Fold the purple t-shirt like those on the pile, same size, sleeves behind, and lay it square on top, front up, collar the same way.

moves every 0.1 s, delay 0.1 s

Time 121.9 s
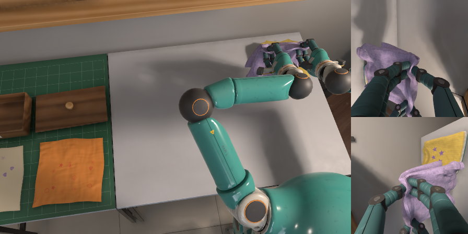C566 R621712410490550586505587450000t500488646i512505646m488505646e702682361 L592713407491550586494413549000t500511646i512495647m488493647e526679339

B499490498
B499490499
B499489499
B498489498
B498489498
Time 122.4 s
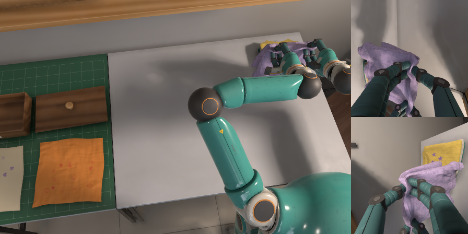C566 R628712411491550586505587450000t500488646i512505646m488505646e709682361 L599713407491550586494413549000t500511646i512495647m488493647e532679340

B499490499
B499490499
B499491499
B499491499
B499492499
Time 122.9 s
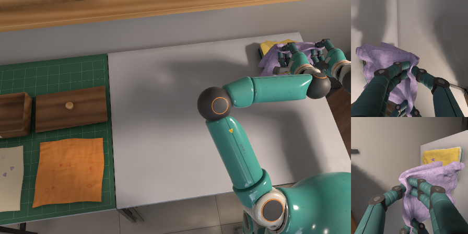C566 R634712410491550586505587450000t500488646i512505646m488505646e714682360 L605713407491550586495413549000t500511646i512495647m488493647e538679340

B499492499
B500493499
B500494499
B499494499
B499495499
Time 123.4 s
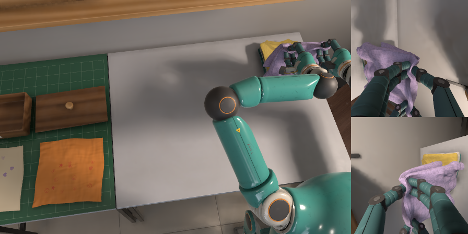C566 R638712411492550586505587450000t500488646i512505646m488505646e718682360 L610713408492550586495413550000t500511646i512495647m488493647e542679341

B500496500
B500497500
hold
B500499500
hold
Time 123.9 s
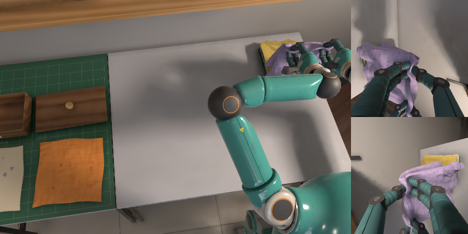C566 R640712411492550586505587450000t500488646i512505646m488505646e720682360 L611713408492550586495413550000t500511646i512495647m488493647e543679341

R500500500
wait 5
L500500500
hold
hold
hold
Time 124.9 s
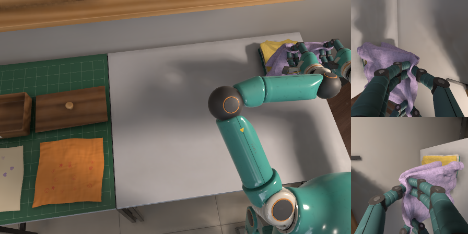C566 R640712411492550586505587450000t500488646i512505646m488505646e720682360 L612713408492550586495413549000t500511646i512495647m488493647e543679341

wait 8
R500500503 L500500503
R500500507 L500500507
R501500509 L500500509
R501500510 L501499510
R501499511 L501499512
R501500513 L501499513
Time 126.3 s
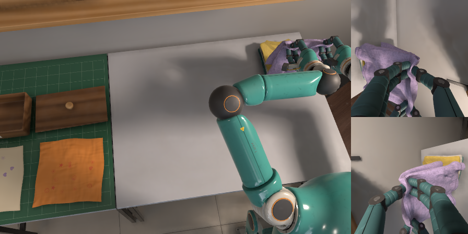C566 R641712415492550586505587450000t500488646i512505646m488505646e720683361 L612713412492550586495413550000t500511646i512495647m488493647e545680342

R501500514 L500500514
R501499515501500500500 L500500515501500500500
R501499516 L501500516
R501500517 L501499517
R501500518 L500499518e505502504
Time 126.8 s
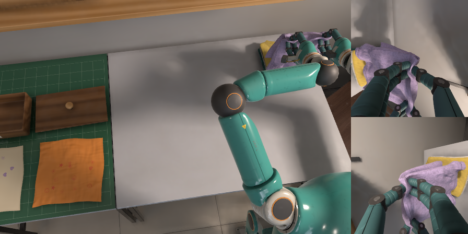C566 R641712423492550586505587451000t500488646i512505646m488505646e720685362 L612713420492549587495413549000t500511646i512495647m488493647e547682345

R501500519 L500500519e506501504
R501500519 L500499520
R501500520501501500500 L501500520
R501500520 L501500520501501500500
R501500520 L500500521
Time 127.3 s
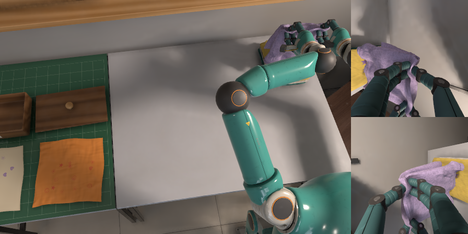C566 R642712433492549587504587451000t500488646i512505646m488505646e718687364 L613713431492549587495413549000t500511646i512495647m488493647e550684348

R501500520 L500500521
R501500521 L500499520
R500500521501500500500e495502502 L500499520
R500500520e494501502 L500500520501500500500
R501500519501500500500 L500501520
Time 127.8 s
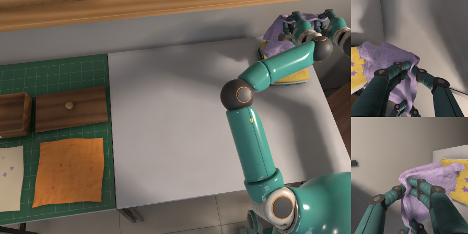C566 R642712445493549587504587451000t500488646i512505646m488505646e715689366 L613713442492549587495413549000t500511646i512495647m488493647e555687351

R501501519501500500500 L501500519
R501501519 L500501519501500500500e510503505
R500501518501500500500 L500501517e510501504
R500501516 L499500516501500500500
R500501514501500500500 L499501515501500500500
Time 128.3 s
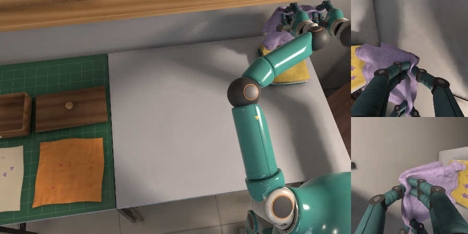C566 R642712455492548588504588452000t500488646i512505646m488505646e711691368 L613713452492548588496412548000t500511646i512495647m488493647e560689354

R500502513 L499503513
R500504512 L499504512
R499505510 L499505511
R499506509 L499505509
R499506508 L499505507
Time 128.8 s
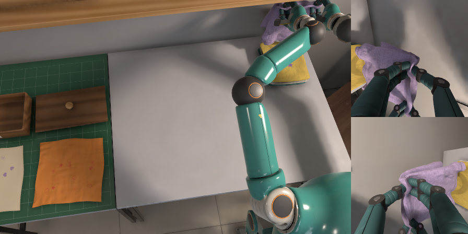C566 R642714461492547588504588453000t500488646i512505646m488505646e708694370 L613715459492547588496412547000t500511646i512495647m488493647e563692356

R499505506 L499505506
L499503504
R501501501
hold
L500500499
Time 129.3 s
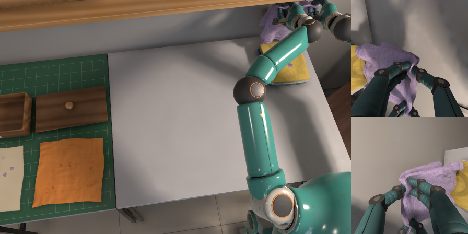C566 R642715464492547588504588453000t500488646i512505646m488505646e707695370 L613717461492547588496412547000t500511646i512495647m488493647e564693357

R500500500
hold
hold
hold
hold
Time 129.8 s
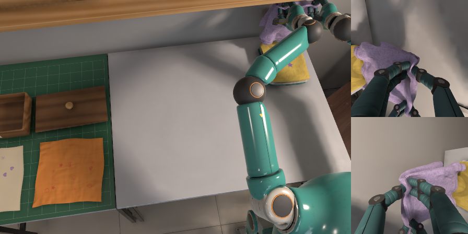C566 R642716464492547588504588453000t500488646i512505646m488505646e707695370 L613717461492547588496412547000t500511646i512495647m488493647e564693357

hold
hold
hold
hold
hold
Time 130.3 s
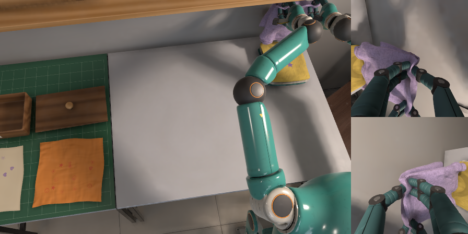C566 R642716464492547588504588453000t500488646i512505646m488505646e707695370 L613717461492547588496412547000t500511646i512495647m488493647e564693357

R500503500 L500503500
R500506500 L500506500
R500508499 L500508499
R501508498 L500509498
R501509497 L500509497
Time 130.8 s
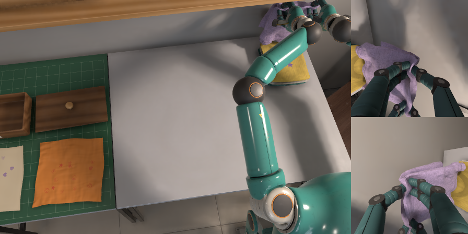C566 R641718463492547588504588453000t500488646i512505646m488505646e708696371 L613719461492547588496412547000t500511646i512495647m488493647e563694357

R501509496 L500509496
R500508493 L500509493
R501507490 L500508489
R501507487499500500500 L501507487
R502508485 L501507486499500500500
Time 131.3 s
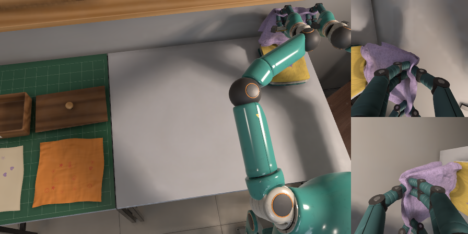C566 R642723459492547588504588453000t500488646i512505646m488505646e711697370 L613724457492547588496412547000t500511646i512495647m488493647e560695357

R502508485 L501508486
R501508487499500500500e507497497 L502508486499500500500
R501508488 L501509488
R501508489 L501509489
R501508490499500500500 L501508490499500500500e497497498
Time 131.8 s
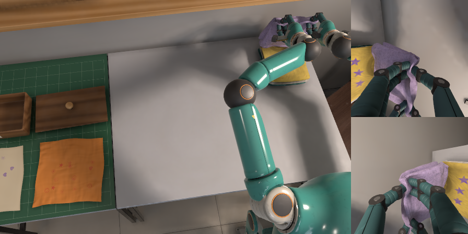C566 R642727452492549587504587452000t500488646i512505646m488505646e715697369 L613728450492548587496412548000t500511646i512495647m488493647e556695356

R501508491 L501507490
R502507491 L501506491
R501507492 L500507493
R500505494 L500506494499500500500
R500504496499500500500 L500505495
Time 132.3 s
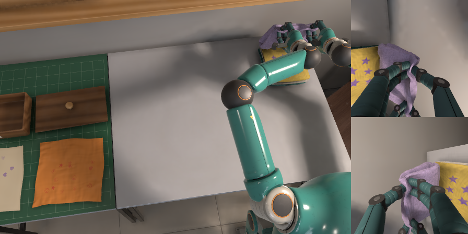C566 R643731447492549587504587451000t500488646i512505646m488505646e717697369 L614732445492549587496413549000t500511646i512495647m488493647e555695355

R501502497
hold
R500500500
hold
hold
hold
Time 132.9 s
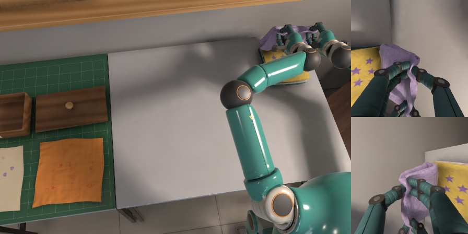C566 R643732446492550586504587450000t500488646i512505646m488505646e717698369 L614733444492550586496413550000t500511646i512495647m488493647e555695355

hold
R500502497 L500502497
R501504494 L501504494
R502506492499500500500 L501506491499499500500
R502507491 L501508490
R501508489499500500500 L501509489498500499500
R501510488498500500500 L500510488
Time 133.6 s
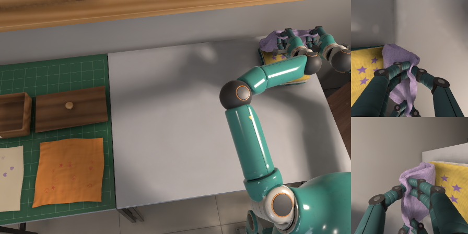C566 R644735443492551586504586449000t500488646i512505646m488505646e719698369 L615736440492551586496414551000t500511646i512495647m488493647e554696355

R502511487 L501511487498500500500
R502512486498500500500 L502513487498500500500
R502513486 L502513486498500500500
R502514486498500500500 L501514486e498500499
R502515486498500499500 L501515486498500499500
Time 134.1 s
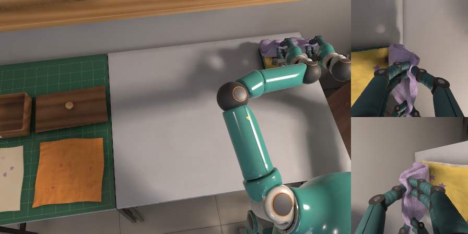C566 R644741435492554584505584447000t500488646i512505646m488505646e721700369 L615743433493554584495416554000t500511646i512495647m488493647e552697355

R502515487498500499500 L502515487497500499500
R502516487498500500500 L502516487
R502517488497500500500 L502517487498500500500
R501516488e500503501 L501516488497500500500
R501515489498500500500e500500500 L501515489
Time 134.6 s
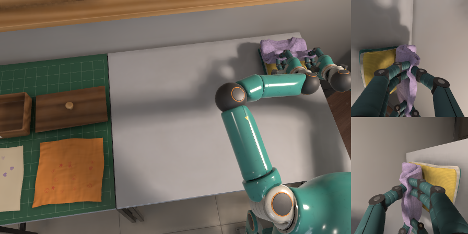C566 R645750428493557582505582443000t500488646i512505646m488505646e722703369 L616751425493557582495418557000t500511646i512495647m488493647e551699355

R501514490498500500500e500504501 L501514490498499500500
R501513491498500500500e501504501 L501514491498500500500
R501511492498500500500e499503501 L501512492498500500500
R501511492498500500500 L500511493498500500500
R501509493498500500500 L501509494498500500500
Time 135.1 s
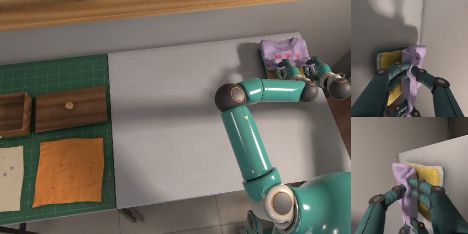C566 R646757423493560580505580440000t500488646i512505646m488505646e722704370 L617759420493560580495420560000t500511646i512495647m488493647e551702356

R501507495 L500507495
hold
hold
R500500500 L500500500
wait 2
R500502499 L500502499
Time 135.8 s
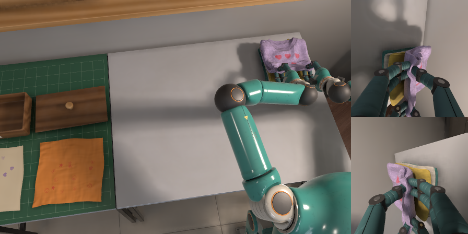C566 R646760421493561579505579439000t500488646i512505646m488505646e722705370 L617761418493561579495421561000t500511646i512495647m488493647e551703357

R500504498 L500504499499500499500
R500506497499501499500 L500505498
R500506497 L500505497
R500506497 L500506496
R501506497 L500507497
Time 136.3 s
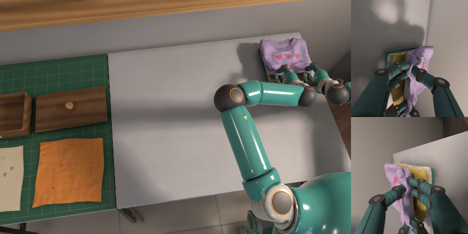C566 R646763420494562578505579438000t500488646i512505646m488505646e721706370 L617764417493562578494422562000t500511646i512495647m488493647e551704357

R500506497 L500506498
R500504498 L500504498
R500502499
hold
hold
hold
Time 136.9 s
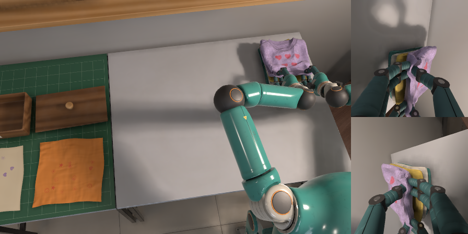C566 R646764419494562578505579438000t500488646i512505646m488505646e721707371 L617765416493562578494422562000t500511646i512495647m488493647e551705357

hold
R500500500
L499501500
R500501498 L499502498501500500500
R500502496501499501500 L500502496e502498500
R500503495 L500502496502500500500
R501502496501500500500 L500502496
R500501498501500500500
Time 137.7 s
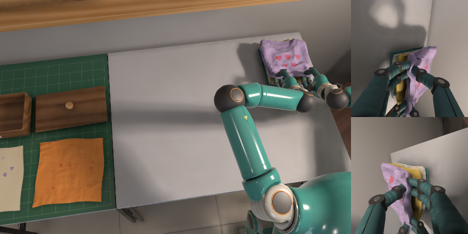C566 R646765417493561579505579439000t500488646i512505646m488505646e721708371 L617767415494560580494420560000t500511646i512495647m488493647e551705357

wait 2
R501500500
Rt500533480i500476487m500477487 Lt500468480i500524486m500525486
Rt500520488i500488493m500488493 Lt500480488i500512492m500513492
Rt500500497i500507499m500507499 Lt500501497i500493498m500494498
Rt500488500i500517501m500517501 Lt500513500i500483500m500484500
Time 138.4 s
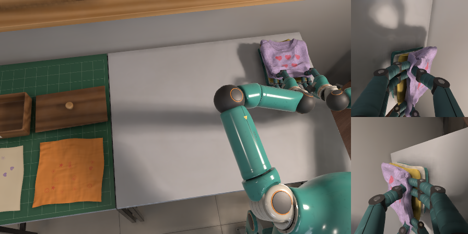C566 R646765417493560579505580440001t500488645i512506646m488506646e721708371 L617767415493560580494420560001t500511645i512494646m488492646e551705357

Rt500486501i500518501m500518501 Lt500515501i500482501m500484501
Rt500487501i500515501m500514501 Lt500514501i500486501m500487501
Rt500495500i500506500m500506500 Lt500505500i500494500m500495500
Ri500501500m500501500 Li500499500m500499500
Rt500501500m500499500 Lt500498500m500501500
hold
Ri500499500m500499500 Lt500499500
hold
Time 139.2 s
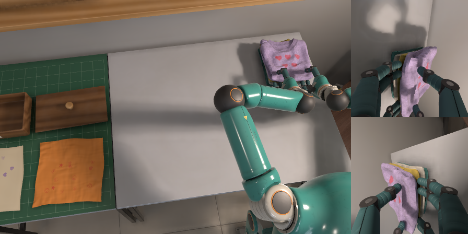C566 R646765417493560579505580440032t500475645i512524647m488524647e722708371 L617767415493560580494420560031t500525645i512476646m488476647e551705357

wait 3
R500499497t500497500i500504500m500503500 L501499497500500501500t500504500i500497500m500496500
R501497494t500489500i500512500m500511500 L501497494t500512500i500489500m500488500
R501495491t500489500i500511500m500511500 L501495492m500489500
R501493490 L501493490
R501492489 L501492489
R502492488 L501491488
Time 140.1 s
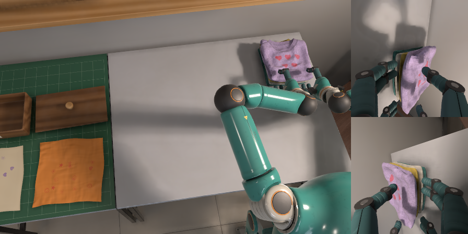C566 R646763413493560579505580440053t500464645i512534647m488534647e722706370 L617764410493560580495420560053t500536645i512466646m488465647e551703357

R501491487499500500500 L502491487499500500500
R501489487498500500500 L502490486498500500500
R501489486 L502489486e499487496
R501489487498500500500 L501489487498500500500e501488496
R502489488 L501489487
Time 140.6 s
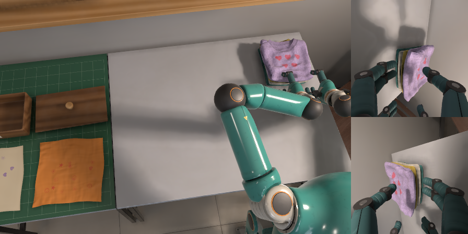C566 R647758406492562578505579439054t500464645i512535647m488535647e723703369 L618759404493561579495421561054t500536645i512465646m488465647e551700356

R501489489499500499500 L501489488498500500500
R501490489499500499500 L501491490
R501491491 L501492491499500500500
R501493493499501500500 L501492493499500500500
R500494494 L500494495
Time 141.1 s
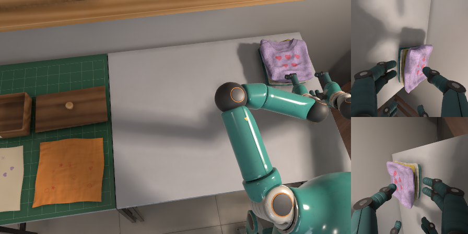C566 R648752400493563577506577437054t500464645i512535647m488535647e723699367 L619754397493564577495423564054t500536645i512465646m488465647e551695354

R499496497499500500500 L500497497
hold
hold
hold
R500499503t500508500i500491500m500492500 L499498503t500492500i500508500m500508500
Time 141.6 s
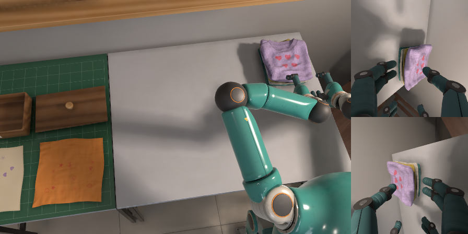C566 R647751399493564576506576436054t500464645i512535647m488535647e723698367 L619752396493564576495423564054t500536645i512465646m488465647e551694353

R500497507t500512500i500488500m500488500 L499496507499500500500t500488500i500512500m500512500
R499496509499500500500t500512500i500488500m500488500 L499495509t500488500i500512500m500512500
R499495510t500512500i500487500m500488500 L499495510499500500500t500488500i500512500m500512500
R499494512499500500500t500512500i500487500m500488500 L498495512t500488500i500512500m500512500
R499494513499500499500i500492500 L498494513499500499500t500489500i500512500m500512500
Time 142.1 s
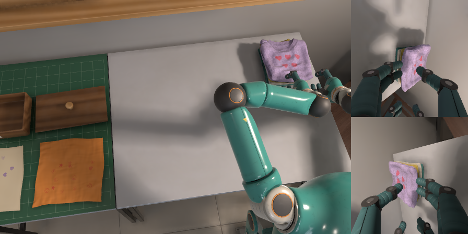C566 R647749404493565575505576435020t500481646i512518647m488519647e724698366 L618750401493565575495424565021t500519646i512481647m488481647e549694353

R498494514499500499500t500509497i500493498m500493498e499495498 L498494514498500499500t500492497i500506498m500507498e498497498
R497494515498500500500t500503500i500496500m500497500 L498494515t500498500i500503500m500503500e499497498
R498495516t500507498i500493498m500494498 L498495516499500500500t500493497i500506498m500506498e500498499
R499496518499500500500t500517492i500485494m500486494 L498496517498500500500t500483492i500514494m500514494
R498498519498500499500t500502499i500497499m500498499 L498497519t500498499i500502499m500502499
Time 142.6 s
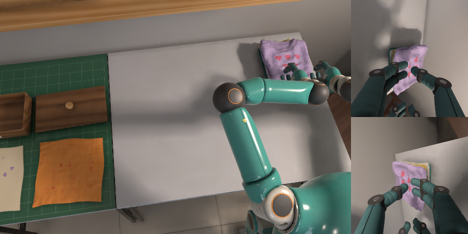C566 R646746412494567574506574433000t500494642i512506645m488507644e724696366 L617747410493568573494426568000t500506642i512493644m488493644e549693352

R498499519t500507497i500493498m500493498 L498499520498500499500t500493497i500506498m500507498
R498500520498500500500t500492504i500506502m500505503 L497500520498500499500t500507504i500495503m500495503
R498501522498500500500i500506502 L497500521498500500500t500502502i500499501m500499501
R498501523498500500500 L498500523498500500500t500507503i500495502m500495502
R498501523498500500500 L498501523498500500500t500504502
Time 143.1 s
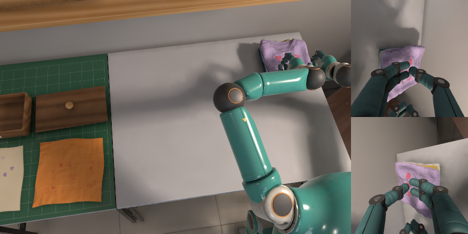C566 R645746424494570571506571430003t500489645i512510646m488510646e721698368 L616747421494571570494429570000t500508644i512492645m488493645e550696354

R498501523498500500500 L498502523498500500500t500504502e506501503
R498502523498500500500 L497501523498500500500
R499502523498500500500 L498501522498500499500i500499501
R498502522498500500500 L498502522
R498502521498500500500 L498503521498500500500
